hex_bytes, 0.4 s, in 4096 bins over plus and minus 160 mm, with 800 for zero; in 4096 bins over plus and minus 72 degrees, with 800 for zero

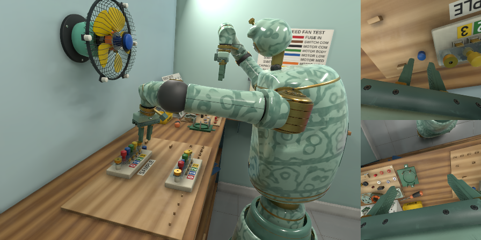R 213 104 1106, 0 100 0, -26 0 -96, 110. L -133 362 874, -10 99 11, -71 0 -70, 30. Base. Camera 426, 2 30 96, 100 -6 0

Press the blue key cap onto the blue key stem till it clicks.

800800800800800800000829804924800800800BA4800800800
